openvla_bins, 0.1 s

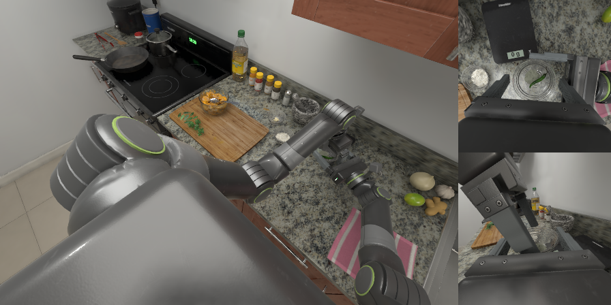R 358 -10 700, -41 -74 54, 91 -34 24, 90. L 357 -11 691, 32 43 85, 42 74 -53, 104. Camera 1631, 0 -58 -81

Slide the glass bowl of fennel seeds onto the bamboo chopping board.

128 128 128 128 128 128 186 129 129 131 128 128 128 241
